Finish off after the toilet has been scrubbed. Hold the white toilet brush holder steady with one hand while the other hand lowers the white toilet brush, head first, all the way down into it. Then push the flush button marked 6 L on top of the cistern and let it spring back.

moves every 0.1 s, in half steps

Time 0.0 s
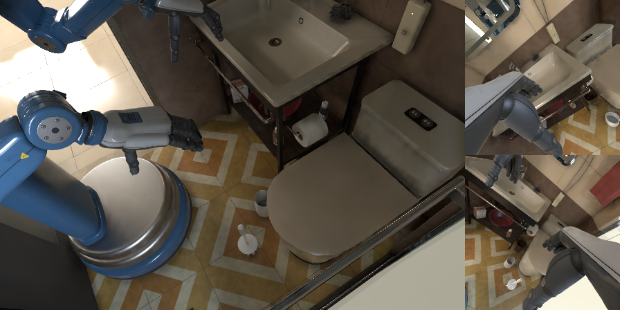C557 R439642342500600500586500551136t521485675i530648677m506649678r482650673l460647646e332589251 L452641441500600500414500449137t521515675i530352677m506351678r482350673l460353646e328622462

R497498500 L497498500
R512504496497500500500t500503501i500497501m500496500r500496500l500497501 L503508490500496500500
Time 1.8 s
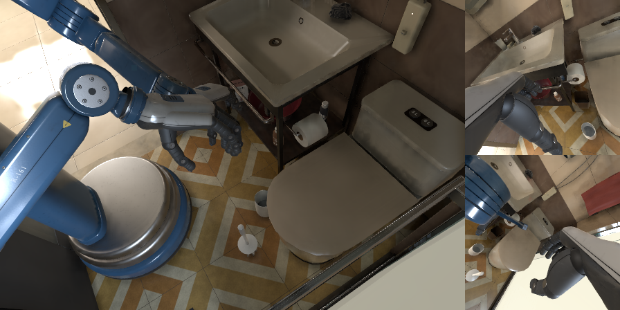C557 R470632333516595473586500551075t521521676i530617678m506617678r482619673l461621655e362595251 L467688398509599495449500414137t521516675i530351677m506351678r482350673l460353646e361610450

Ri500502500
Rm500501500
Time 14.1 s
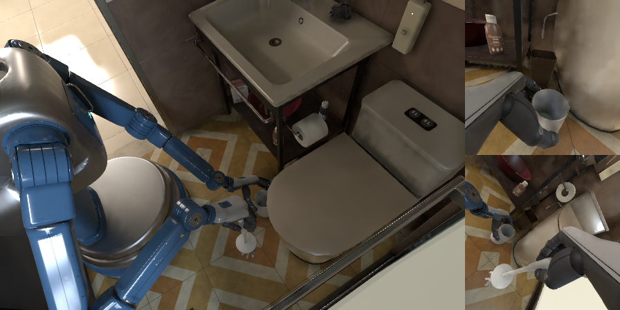C557 R473761335522595476574499567010t520550676i531588679m506574676r483575673l461578655e367711244 L489841391546574452429499430101t522495677i529373678m506372678r482372672l461367653e361733446

R515408549498470501500t504522493 Lt500496500i500505500m500505500r500505500
R521418562501468502500i499481494 Lt499500500i500505500m500505500r500505500l500503501
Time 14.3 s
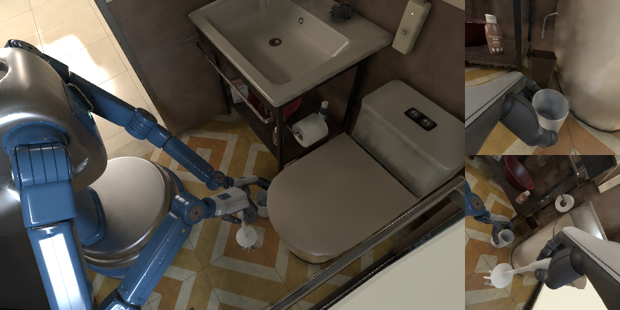C557 R474752340525594478567500575009t520550676i530588679m505574676r483575673l461578655e376706241 L489841391546574452429499430096t522493677i529376678m506376678r482375672l461368653e361733446

R525432574501468502500 Li500505500m500505500r500505500l500506502
R529446581501468502500 Lt500501500i500505500m500505500r500505500l500509502
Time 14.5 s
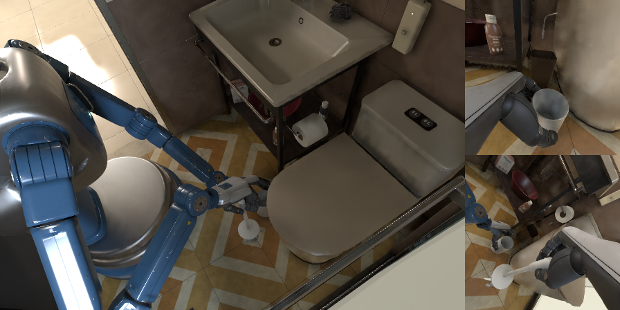C557 R477745348526595481558500582009t520551676i531588679m505574677r483575673l461578655e388702241 L489841391546574452429499430093t521493677i529379678m506379678r482378672l461371654e361733446

R528460587501470502500 Li500505500m500505500r500505500l500508501
R528472584503472500500e605474526 Li501500500m500505500r500505500
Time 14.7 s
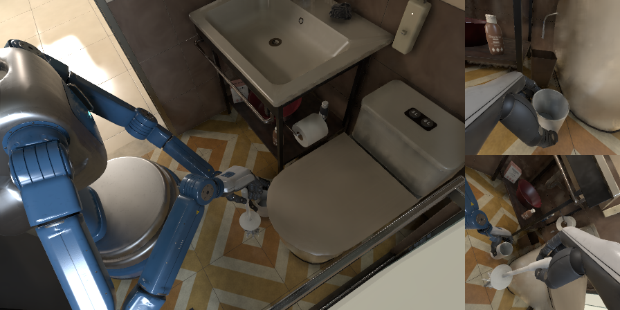C557 R480741356528595483549501587009t520551676i531588679m505574677r483575673l461578655e401700243 L489841391547575452429499430091t521494677i529381678m506382678r482381672l461378656e361733446

R527480582503472500500e580504543 Li500499500m500505500r500505500l500503500
R527486582504472499500e549552568 Lt500499500i500501500m499500500r500504500l500504500
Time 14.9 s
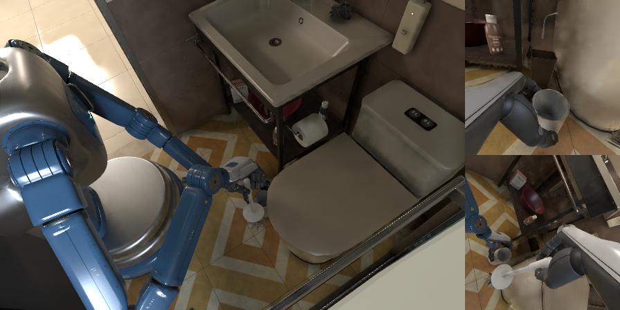C557 R483739365529594485540502592009t520551676i531588679m505574677r483575673l461578655e410699247 L489841391547574452429499430091t521494677i530381678m506384678r482385673l461380655e361733446

R525492586504472499500t505521493i498480493e540564580 Lt500488501i500506500m500502500r500503500l500505500
R525496584504472499500e547542569 Lt501478500i500511500m500504499
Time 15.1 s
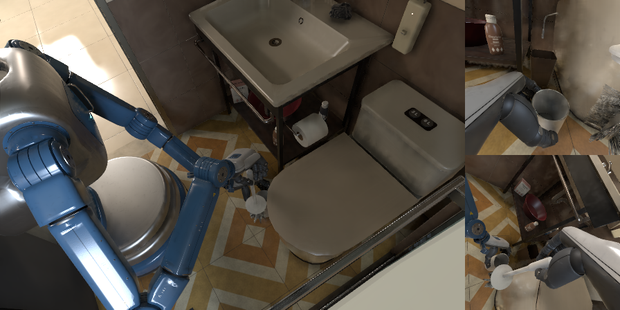C557 R486739373530595489531502595009t520551676i531588679m505574677r483575673l461578655e414706256 L489841391546575452429499430089t521493677i530382678m505383678r482387673l461384655e361733446

R523496573502476499500 Lt501473499i500513499m501507499
R516500558503480500500 L500496500i499514499
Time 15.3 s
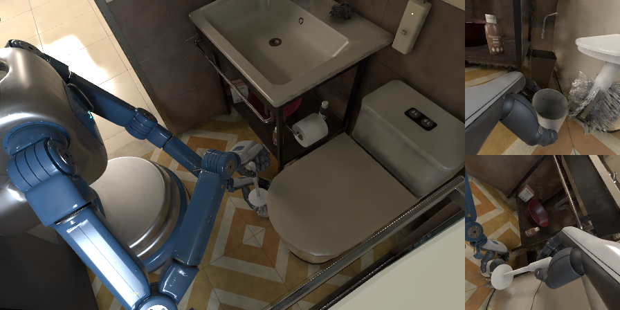C557 R488739381531595491522502597009t521551676i530588679m505574676r483575673l461578655e420708262 L489841391546575452429499430087t521490677i530382678m506383678r483387673l461385655e361733446

R511498542504484499500 Lt501475498i499516498m500509498r500501500l500501500
R508498527504488499500
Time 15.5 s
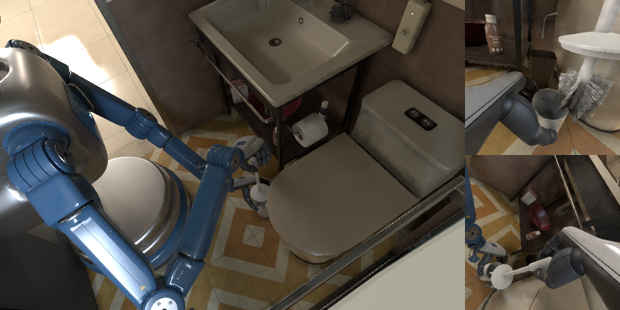C557 R490739386531595493516501599009t521551676i530588679m505574676r483575673l461578655e423709265 L489841391546575452429499430086t521490677i530382678m506383678r483388673l461385655e361733446

R503498518
Li500515499
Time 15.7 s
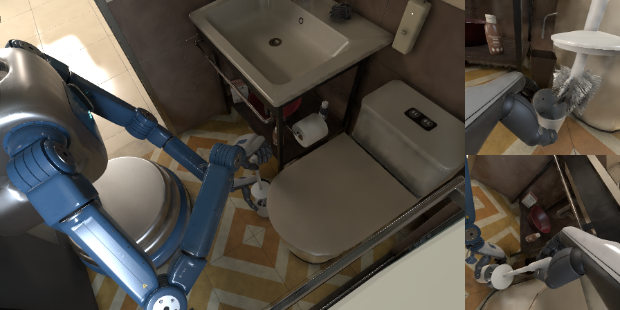C557 R490739388531595495514501599009t521551676i530588679m505574676r483575673l461578655e424709266 L489841391546575452429499430086t521490677i530382678m505384678r483388673l461386655e361733446

Ri498479493m501499500
hold
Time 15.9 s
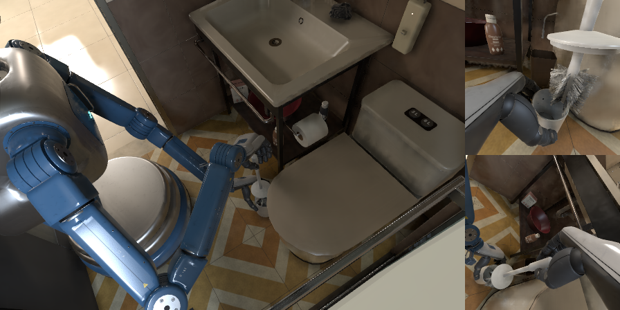C557 R490739388531595495514500599009t521551676i530588679m506574677r483575673l461578655e424709267 L489841391546575452429499430086t521490677i530382678m505384678r483388673l461386655e361733446

hold
hold
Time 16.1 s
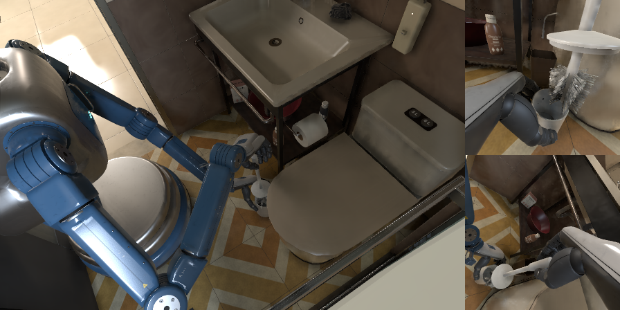C557 R490739388532595496514500599009t521551676i530589679m506574677r483575673l461578655e424709266 L489841391546575452429499430086t521490677i530382678m505384678r483388673l461386655e361733446

L498496501
hold
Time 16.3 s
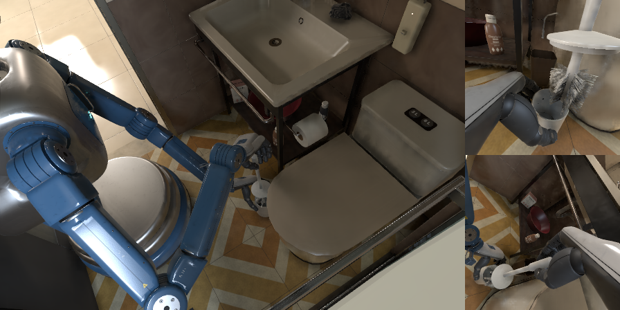C557 R490739388532595496514500599009t521551676i530589679m506574677r483575673l461578655e424709266 L489841391546575452429499430086t521490677i530382678m505384678r483388673l461386655e361733446

hold
hold
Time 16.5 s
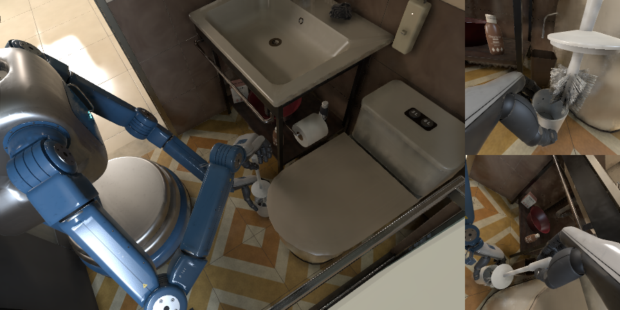C557 R490739388532595496514500599009t521551676i530589679m506574677r483575673l461578655e424709266 L489841391546575452429499430086t521490677i530382678m505384678r483388673l461386655e361733446

hold
hold
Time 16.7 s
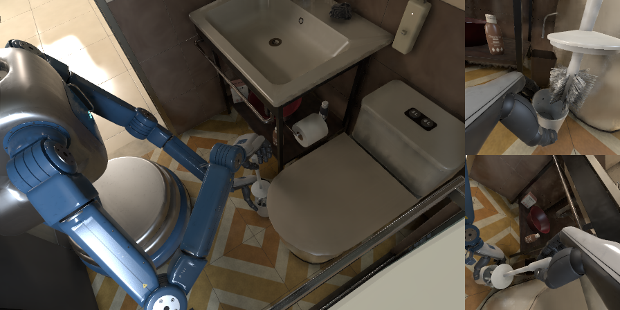C557 R490739388532595496514500599009t521551676i530589679m506574677r483575673l461578655e424709266 L489841391546575452429499430086t521490677i530382678m505384678r483388673l461386655e361733446

hold
L497494500
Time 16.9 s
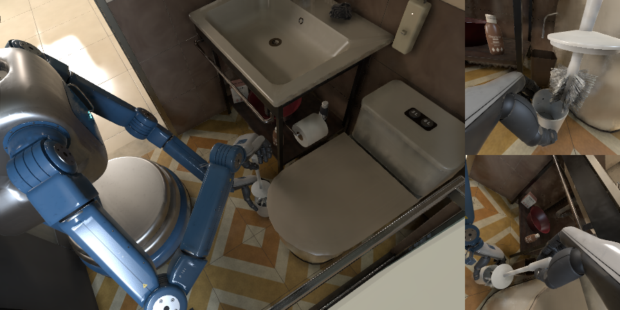C557 R490739388532595496514500599009t521551676i530589679m506574677r483575673l461578655e424709266 L489841391546575452429499430086t521490677i530382678m505384678r483388673l461386655e361733446

Ri499478492
hold
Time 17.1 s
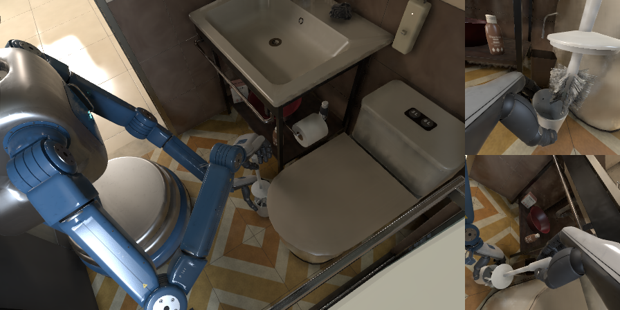C557 R490739388532595496514500599009t521551676i530589679m506574677r483575673l461578655e424709266 L489841391546575452429499430086t521490677i530382678m505384678r483388673l461386655e361733447

L500496500
hold
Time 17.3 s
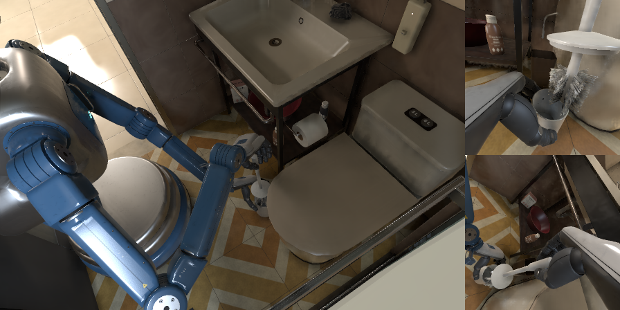C557 R490739388532595496514500599009t521551676i530588679m506574677r483575673l461578655e424709266 L489841391546575452429499430086t521490677i530382678m505384678r483388673l461386655e361733446

R502496499503498500500m499500500
R508496497505500504500
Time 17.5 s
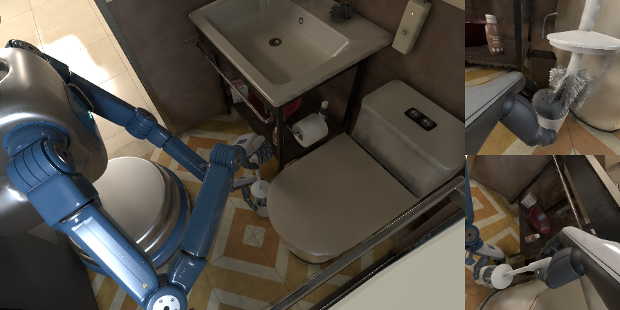C557 R491739388531595496513499599009t521551676i530588679m506574677r483575673l461578655e424709266 L489841391546575452429499430086t521490677i530382678m505384678r483388673l461386655e361733446

R511498494509500506500
R509502496509500506500
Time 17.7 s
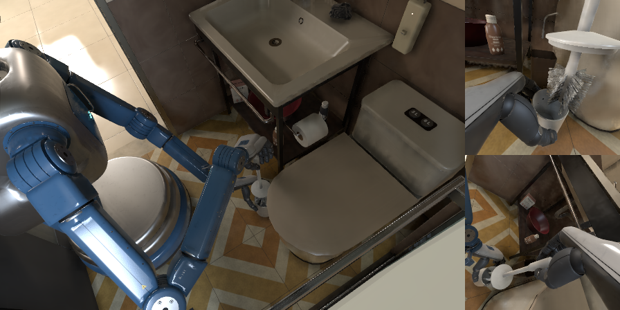C557 R492739388529596499514497599009t521551676i530588679m505574677r483575673l461578655e423709265 L489841391546575452429499430086t521490677i530382678m505384678r483388673l461386655e361733446

R506504495508500504500
R506506495507500502500
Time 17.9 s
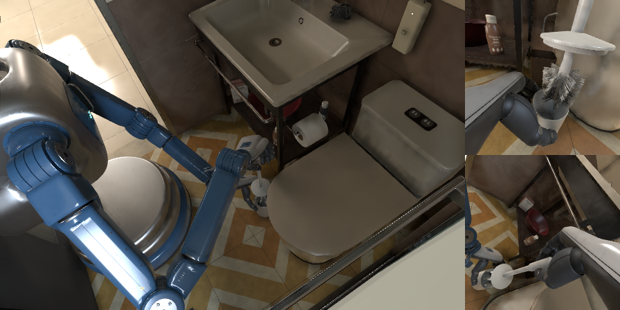C557 R493740387528596502513494599009t521551676i530588679m505574677r483575673l461578655e422709264 L489841391546575452429499430086t521490677i530382678m505384678r483388673l461386655e361733446

R505506496
R504504499503500500500
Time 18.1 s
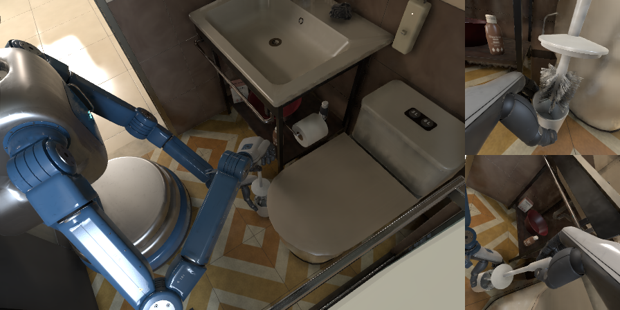C557 R493741387527596504513492599009t521551676i530588679m505574677r483575673l461578655e421709263 L489841391546575452429499430086t521490677i530382678m505384678r483388673l461386655e361733446

R500504500
R497506500
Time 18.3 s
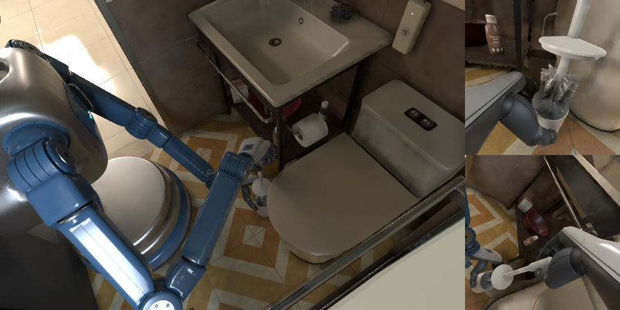C557 R494742387527596504513492599009t521551676i530588679m505574677r483575673l461578655e421709263 L489841391546575452429499430086t521490677i530382678m505384678r483388673l461386655e361733446

R497508500
R498510501
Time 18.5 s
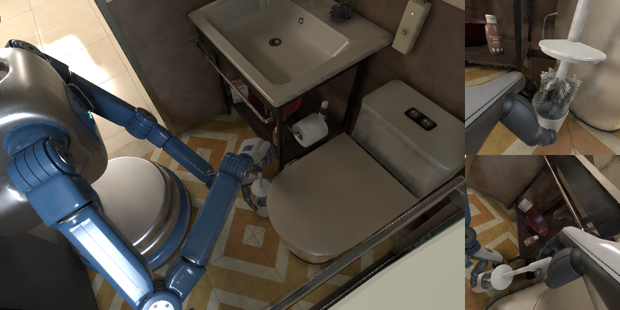C557 R493743387527596504513492599009t521551676i530588679m505574677r483575673l461578655e421709263 L489841391546575452429499430086t521490677i530382678m505384678r483388673l461386655e361733446

R498508501
R497508500
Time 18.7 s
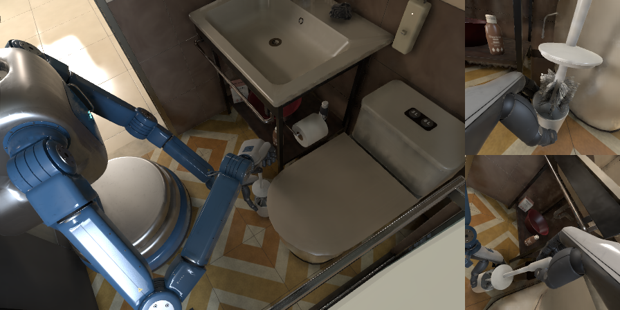C557 R494744387527596504513492599009t521551676i530588679m505574677r483575673l461578655e420710264 L489841391546575452429499430086t521490677i530382678m505384678r483388673l461386655e361733446

R497506500
R498504501t506520493i499477491m501500500
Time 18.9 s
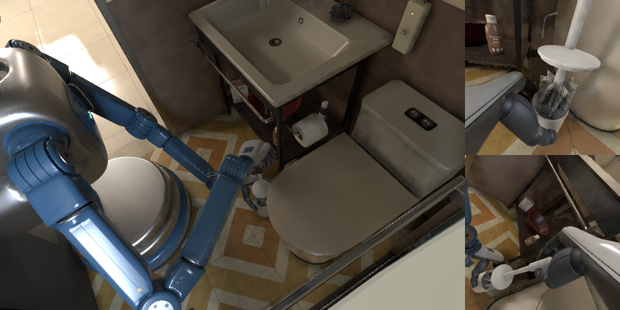C557 R493746387527596504513492599009t521551676i530588679m505574677r483575673l461578655e420710263 L489841391546575452429499430086t521490677i530382678m505384678r483388673l461386655e361733446

hold
hold
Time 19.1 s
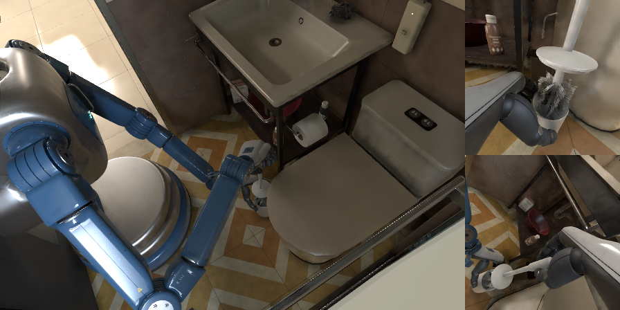C557 R493746387527596504513492599009t521551676i531588679m506574677r483575673l461578655e420710264 L489841391546575452429499430086t521490677i530382678m505384678r483388673l461386655e361733446

hold
R497518500
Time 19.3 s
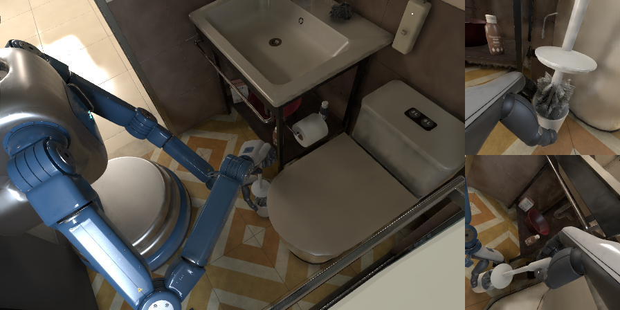C557 R493746387527596504513492599009t521550676i531588679m506574677r483575673l461578655e420710264 L489841391546575452429499430086t521490677i530382678m505384678r483388673l461386655e361733446

R497542500
R497566500t505521493m500501501
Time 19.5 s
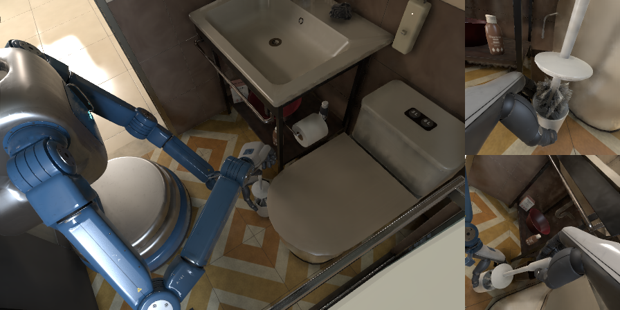C557 R493750387527596504513492599009t521550676i531588679m506574677r483575673l461578655e418711264 L489841391546575452429499430086t521490677i530382678m505384678r483388673l461386655e361733446

R499576498e471528512
R497584500e468530514
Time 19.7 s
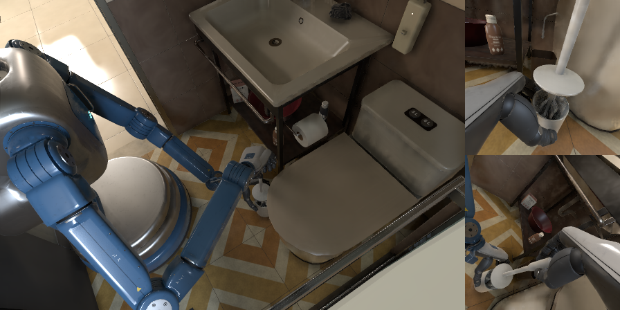C557 R494758387527596504513492599010t521550676i531588679m506575678r483575673l461578655e416714265 L489841391546575452429499430086t521490677i530382678m505384678r483388673l461386655e361733446

R497582500
R497562500
